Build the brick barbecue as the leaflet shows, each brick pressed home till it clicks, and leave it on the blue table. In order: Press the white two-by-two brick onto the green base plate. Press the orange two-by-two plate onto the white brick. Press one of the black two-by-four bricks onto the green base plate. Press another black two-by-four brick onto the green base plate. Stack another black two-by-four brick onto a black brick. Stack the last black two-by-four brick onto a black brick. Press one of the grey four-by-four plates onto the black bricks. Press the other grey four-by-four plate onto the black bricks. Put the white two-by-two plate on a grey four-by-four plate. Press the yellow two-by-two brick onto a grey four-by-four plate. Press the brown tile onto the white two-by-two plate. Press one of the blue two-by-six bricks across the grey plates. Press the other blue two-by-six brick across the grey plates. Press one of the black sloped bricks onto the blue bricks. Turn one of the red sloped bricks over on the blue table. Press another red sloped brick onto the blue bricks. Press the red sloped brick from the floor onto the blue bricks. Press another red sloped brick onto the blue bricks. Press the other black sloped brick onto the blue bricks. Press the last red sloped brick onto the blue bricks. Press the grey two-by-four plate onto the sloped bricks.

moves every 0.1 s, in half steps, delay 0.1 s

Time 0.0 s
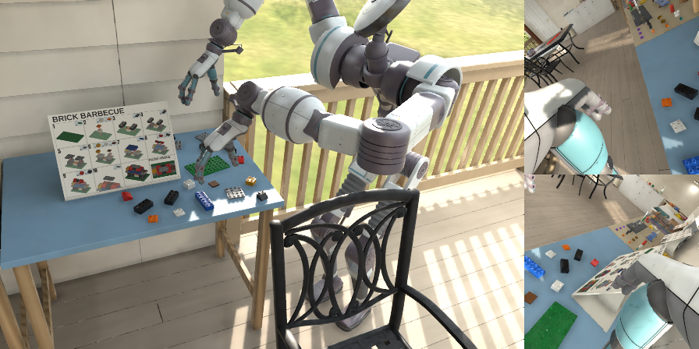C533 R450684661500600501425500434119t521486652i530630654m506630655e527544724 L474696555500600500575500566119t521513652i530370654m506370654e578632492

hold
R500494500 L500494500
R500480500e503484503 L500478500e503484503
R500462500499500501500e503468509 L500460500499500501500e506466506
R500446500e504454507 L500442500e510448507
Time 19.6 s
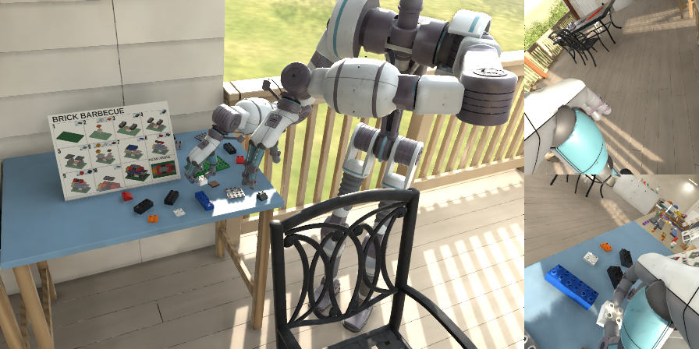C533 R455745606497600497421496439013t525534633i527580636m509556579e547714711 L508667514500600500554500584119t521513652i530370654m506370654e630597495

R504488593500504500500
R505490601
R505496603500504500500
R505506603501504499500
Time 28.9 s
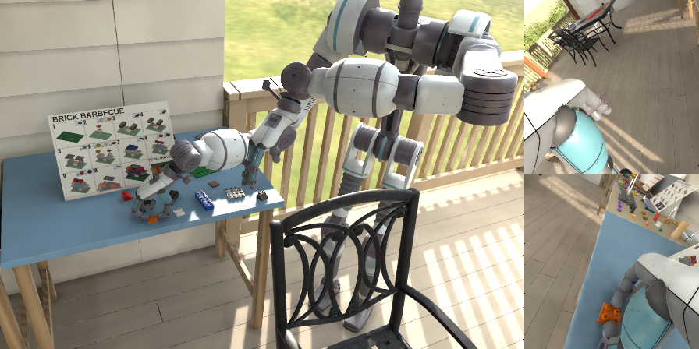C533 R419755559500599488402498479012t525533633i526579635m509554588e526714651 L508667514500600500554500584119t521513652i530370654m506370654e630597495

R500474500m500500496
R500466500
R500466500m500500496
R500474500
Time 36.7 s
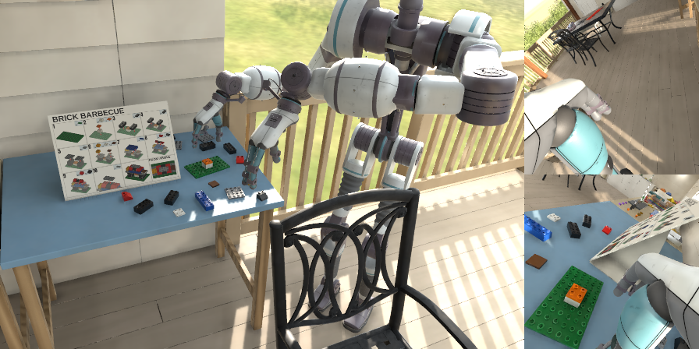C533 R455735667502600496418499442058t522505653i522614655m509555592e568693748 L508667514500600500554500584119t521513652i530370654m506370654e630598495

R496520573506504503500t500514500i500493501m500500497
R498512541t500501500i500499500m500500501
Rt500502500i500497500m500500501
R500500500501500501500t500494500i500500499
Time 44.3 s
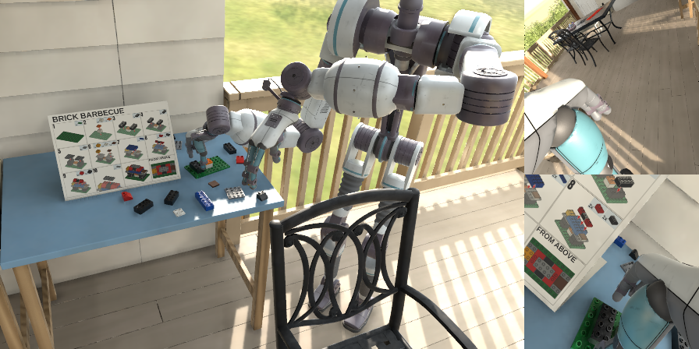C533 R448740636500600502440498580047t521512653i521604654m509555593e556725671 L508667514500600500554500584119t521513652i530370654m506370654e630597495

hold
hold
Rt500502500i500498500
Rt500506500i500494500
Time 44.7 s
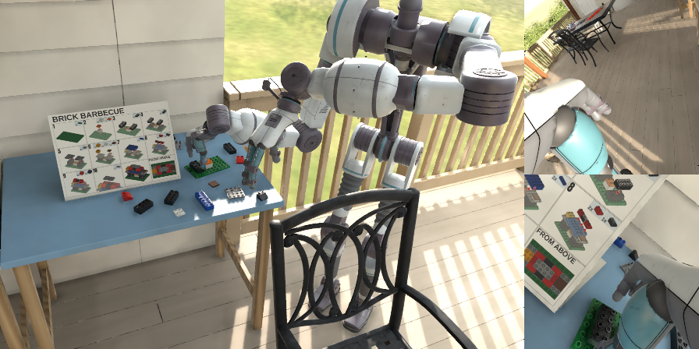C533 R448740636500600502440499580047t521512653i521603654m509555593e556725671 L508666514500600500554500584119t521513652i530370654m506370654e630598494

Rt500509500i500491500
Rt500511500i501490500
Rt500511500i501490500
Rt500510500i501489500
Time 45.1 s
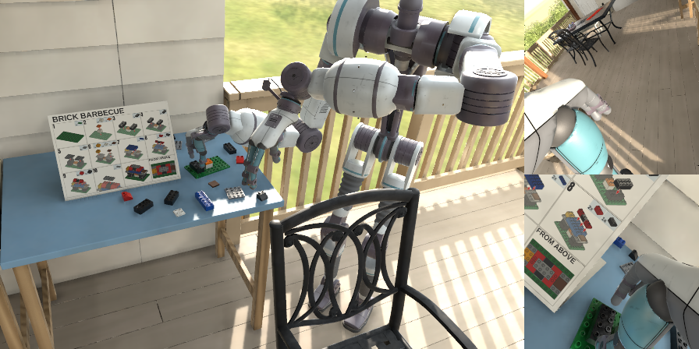C533 R448740636500600502440499580031t521522653i522593654m509555593e556725671 L508667514500600500554500584119t521513652i530370654m506370654e630598494

R501500501t500509500i501489500
R501500501501500501500t500509500i501489500
Rt500510500i501491500
Rt500509500i500496500
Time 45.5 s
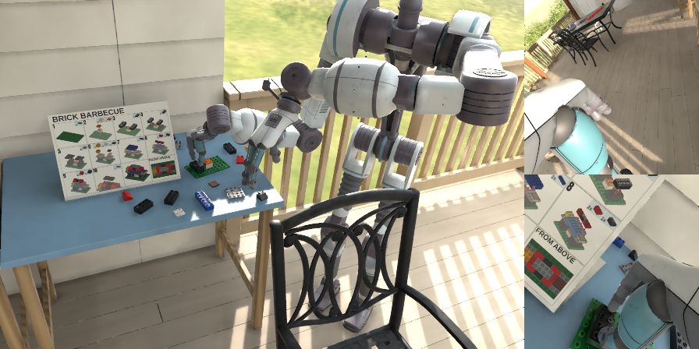C533 R448740636500600503440498580012t521534653i523579655m509555593e556725672 L508667514500600500554500584119t521513652i530370654m506370654e630598494

R500502500t500503500i500497500
Rt500499500i500500501
R501502501t500504499i501495499m500500499
R501502501t500501500i500499500m499500500
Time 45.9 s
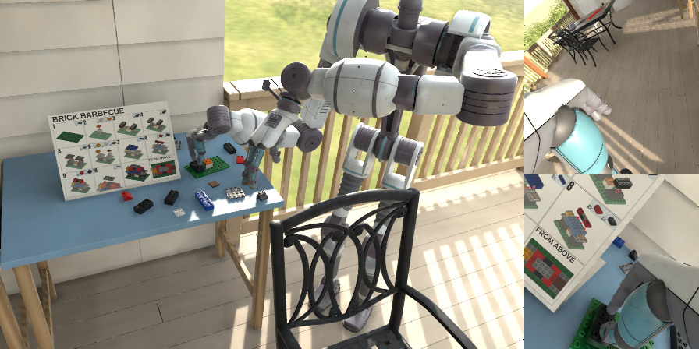C533 R448740636500600503440498580006t521539653i524576655m509555593e556725672 L508667514500600500554500584119t521513652i530370654m506370654e630598494

R500508500t500502499i500497499
R500514500t501505498i501494498m500500497
R500522500t500500501i500501500m501500500
R500526500m500500501
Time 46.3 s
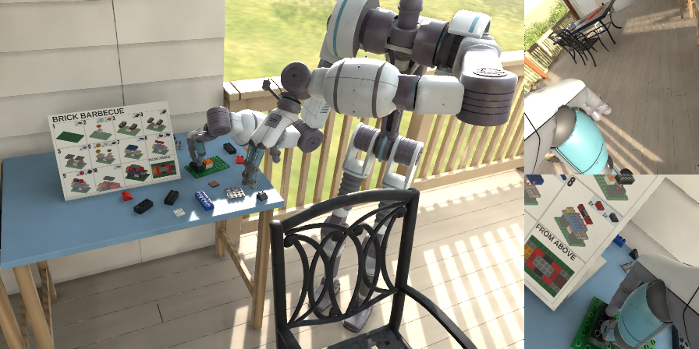C533 R449742636500600503440498580000t522543652i525570653m508555591e557726672 L508667514500600500554500584119t521513652i530370654m506370654e630598494

R501526499t499497501
R501530501t500501499i500499500m500500499
R501532501t500503499i500496499m500499496
R499524501t500502500
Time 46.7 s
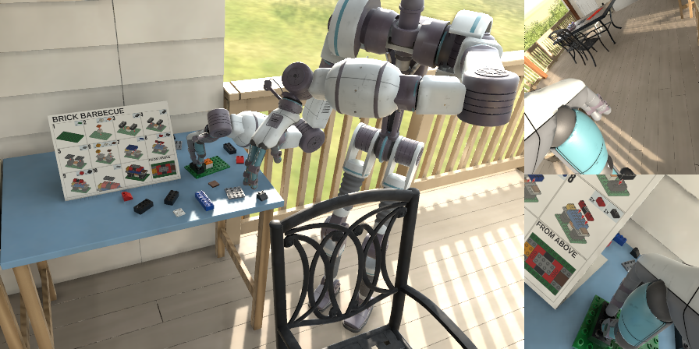C533 R449744636499600502440498580000t522545652i524572654m509555592e558726672 L509667514500600500554500584119t521513652i530370654m506370654e630598495

R500506500m500500496
R501484501m500500496
R506464506t500501500m500500496e491496508
R513450510t500498501i500502501m500500496e491496511
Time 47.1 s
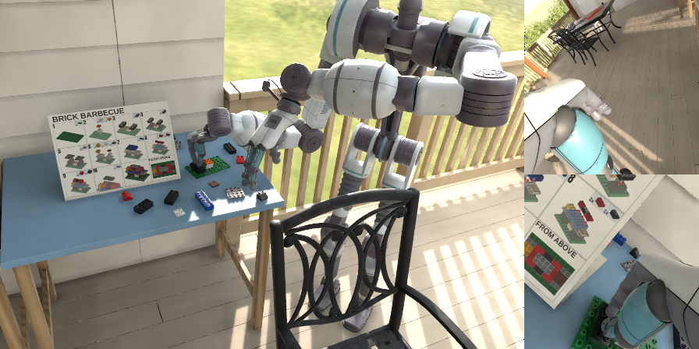C533 R449742636500600502440498580000t522546652i525569653m509554586e558726671 L507667514500600500554500584119t521513652i530370654m506370654e630598494

R513464510t499495501i499507502m500500507e496496510
hold
R499498499500500500500
hold
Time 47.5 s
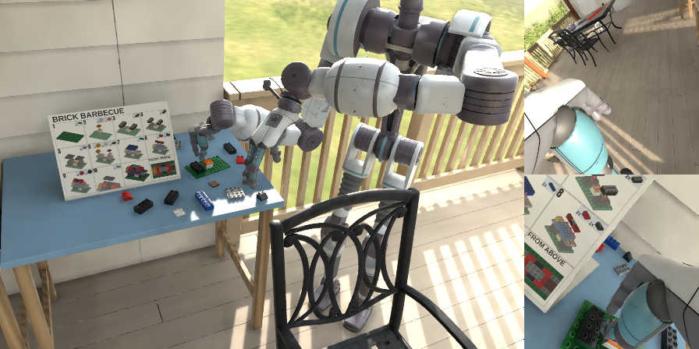C533 R451736638499600502439498580002t521542653i524575655m509554592e557725673 L508666514500600500554500584119t521513652i530370654m506370654e630597495

R500500497500496500500t500498500i499502500
R499490487499480501500t500494500i499505500
R498480474496462504500t500491500i499508500
R498482466493448507500t500490500i499510500
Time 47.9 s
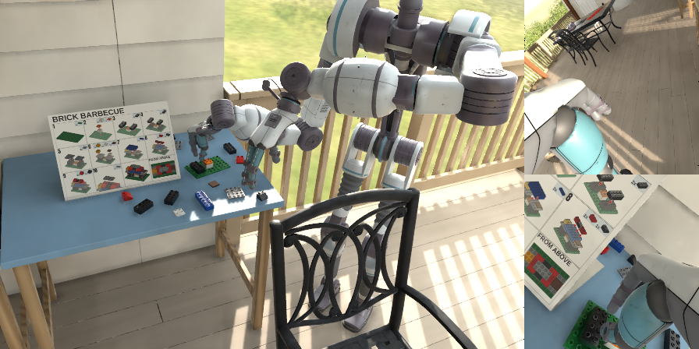C533 R450735636499600502433498574007t521538653i523578655m509554593e557725674 L508667514500600500554500584119t521513652i530370654m506370654e630597495

R497488459490440507500t500489500i498511500e507494565
R495494457490436504500t500489501i498511500e503490572
R492494457490436504500t500489501i499511500e497486572
R491494456489436505500t500489500i499510500e492482569
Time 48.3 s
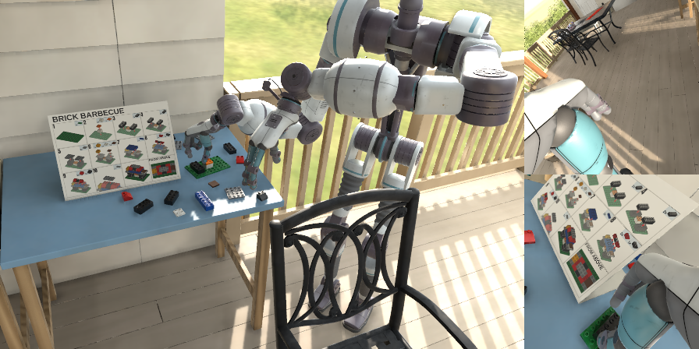C533 R449733627496600495409499541028t521525653i522592655m509554593e557724686 L508667514500600500554500584119t521513652i530370654m506370654e630598494

R491496456487436504500t500489500i500510500e482478570
R490496455489434503500t500489500i500510500
R483494450490434501500
R476496446494436503500
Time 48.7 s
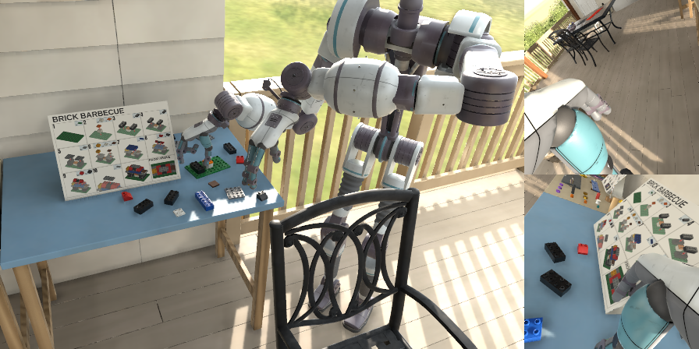C533 R447732618498599488400498497048t521511654i521605655m509554593e552719699 L508666514500600500554500584119t521513652i530370654m506370654e630598495

R467496440496436504500
R453494431500436508500
R441492424503438514500
R431494417505440517500
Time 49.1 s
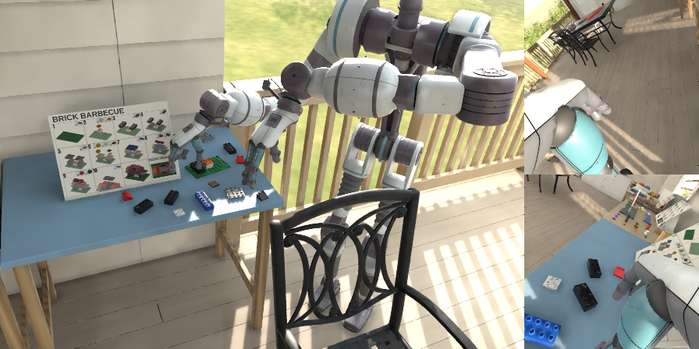C533 R440731605500599489412495454051t521509654i521607655m509554593e537712707 L508666514500600500554500584119t521513652i530370654m506370654e630598495

R425496414505440514500
R420502414506446506500
R417508416507454499500
R417518419509470497500
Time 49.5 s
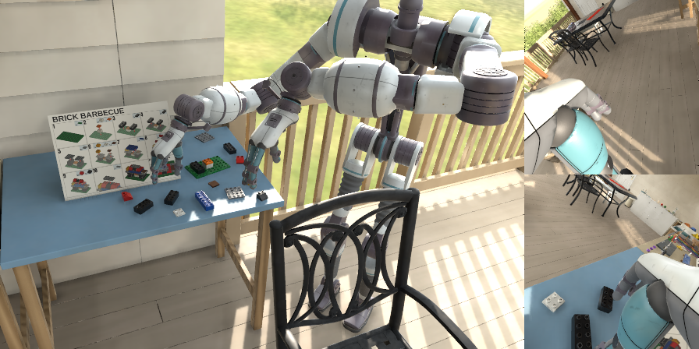C533 R425731588497600494437493423051t521509654i521607655m509554593e512700703 L508666514500600500554500584119t521513652i530370654m506370654e630597495

R422526422507482499500
R439536437506492500500
R456536454503498500500
R476524476503500500500
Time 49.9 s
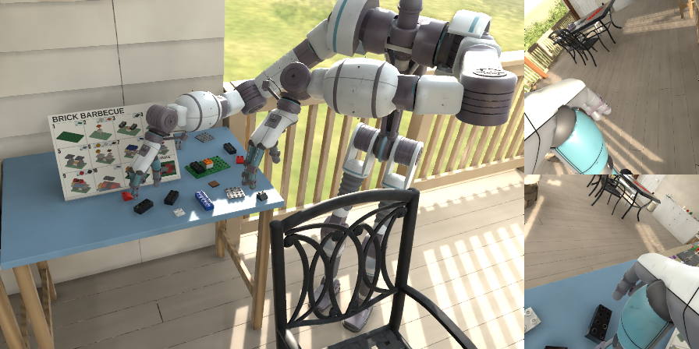C533 R410738573500600500446500416051t521509654i521607655m509554593e496692682 L508667514500600500554500584119t521513652i530370654m506370654e630598495

hold
hold
R501500501499500501500
R500504500
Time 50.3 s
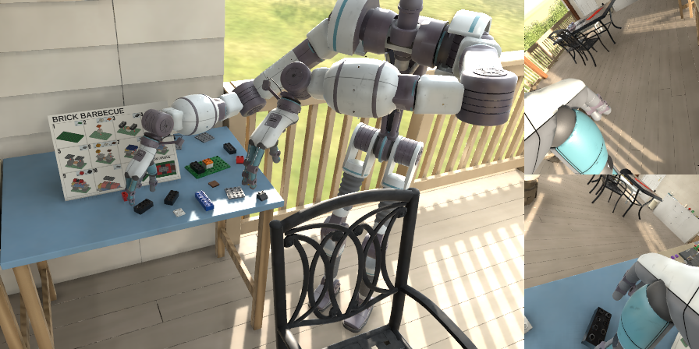C533 R409739572500600500446500416051t521509654i521607655m509554593e495692680 L508667514500600500554500584119t521513652i530370654m506370654e630597495

R499518499
R500532500499500501500
R501540501
R501538501
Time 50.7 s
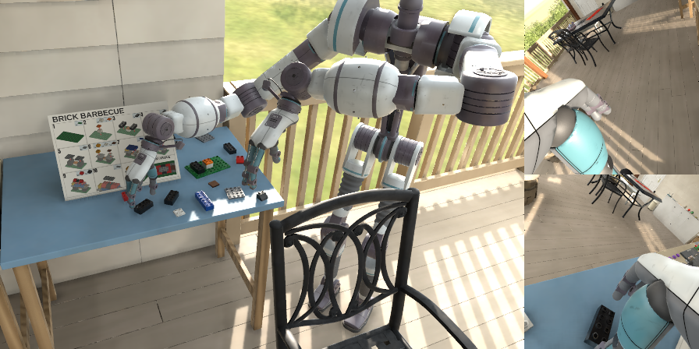C533 R409743572499600500446499416051t521509654i521607655m509554593e496693679 L508667514500600500554500584119t521513652i530370654m506370654e630598495

R500532500
R500526500
R500514500e509510495
Re507508496
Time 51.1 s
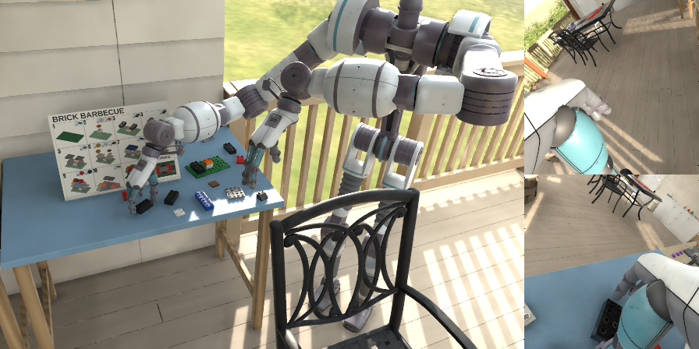C533 R409749572499600499446499416051t521509654i521607655m509554593e498695679 L508667514500600500554500584119t521513652i530370654m506370654e630598495

hold
hold
hold
Rt500504500i500497500
Rt500507500i500493500
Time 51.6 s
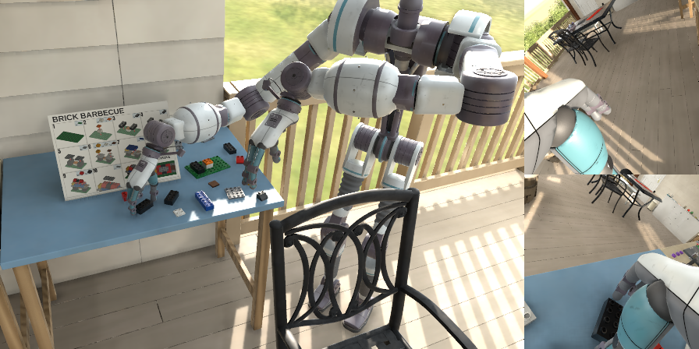C533 R409750572499600499446499416051t521509654i521607655m509554593e499696678 L508667514500600500554500584119t521513652i530370654m506370654e630598494

Rt500510500i500490500
Rt500510500i500490500
Rt500509500i500495500
Rt501501499i501496499
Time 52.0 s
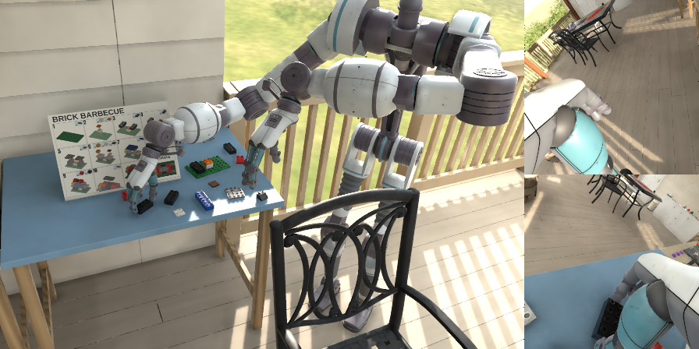C533 R409750572499600499446499416038t521517654i521598655m509554593e499696678 L508667514500600500554500584119t521513652i530370654m506370654e630598494

Rt501510498i502486498m500500497
Rt502520497i503477496m500499496
Rt502524496i503476496m500500496
Rt502526496i503475496m500500496
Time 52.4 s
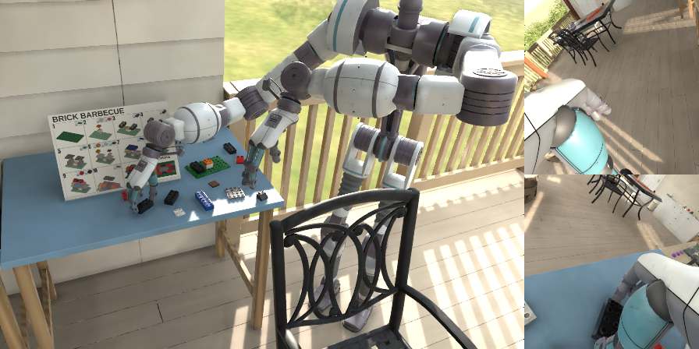C533 R409750572499600499446499416037t521517653i522596654m509554590e499696678 L508667514500600500554500584119t521513652i530370654m506370654e630598494

R500496500i503475495m500500496
R500490500m500500496
R500480500m500500496
R500470500
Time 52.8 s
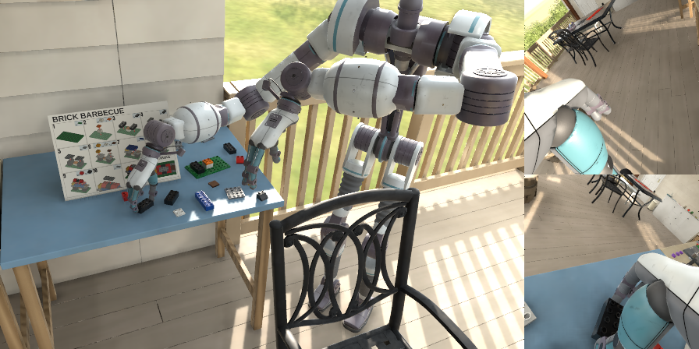C533 R409749572499600499446499416036t521518653i521595654m509554585e498696678 L508667514500600500554500584119t521513652i530370654m506370654e630598494

R500466500m500500496
R500468500
R500480500
Rm500502498
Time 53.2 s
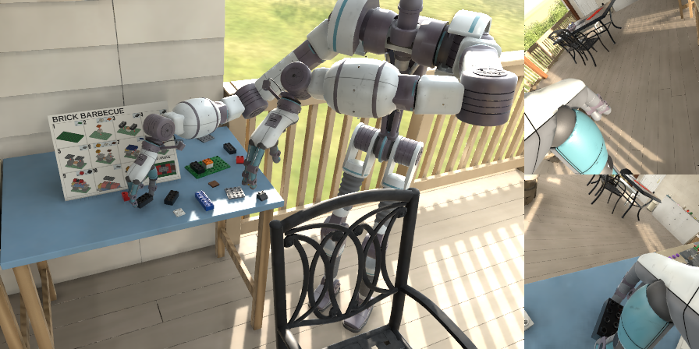C533 R409743572499600499446499416036t521518653i521595654m509554580e497694679 L508667514500600500554500584119t521513652i530370654m506370654e630598494

hold
hold
R521494527500520500500
R544486557500542500500
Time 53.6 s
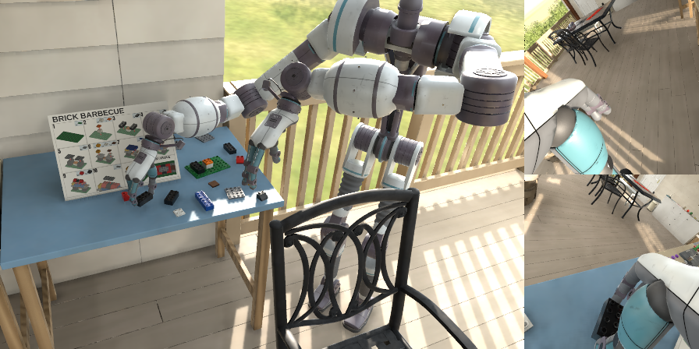C533 R409741572499600499446499416037t521518653i521595654m509556578e497694679 L508667514500600500554500584119t521513652i530370654m506370654e630598494

R564482583500556500500
R569478589500562500500
R569480592500564500500e594552546
R569484592501566499500e596554530
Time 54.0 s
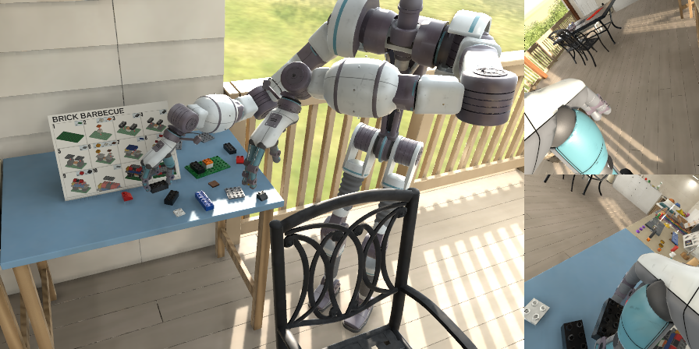C533 R421737589498600499417498444037t521518653i521595654m509556578e509701693 L508666515500600500554500584119t521513652i530370654m506370654e630598494

R569486592503566500500e593548519
R572492592504566499500e590544513
R570492593504566499500e588540504
R570496593504566499500e583536500
